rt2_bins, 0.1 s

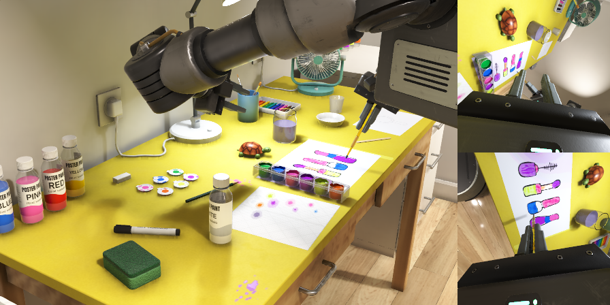R 462 -196 114, 31 16 -94, 84 41 35, 6. L 625 53 178, 5 -88 -47, 27 -44 86, 33. Camera -398 806 591, 75 -53 -40, -57 -82 1

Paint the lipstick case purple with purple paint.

0 125 144 131 129 128 132 254 128 128 128 128 128 128 179
